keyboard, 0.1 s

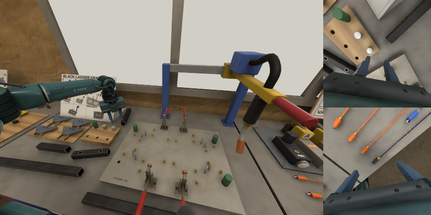R 518 393 -23, 0 100 1, 76 0 -65, 110. L -246 377 464, 0 100 0, 86 0 51, 39. Base. Camera 465, 0 54 84, 100 0 0

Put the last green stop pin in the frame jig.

L> a23 w3
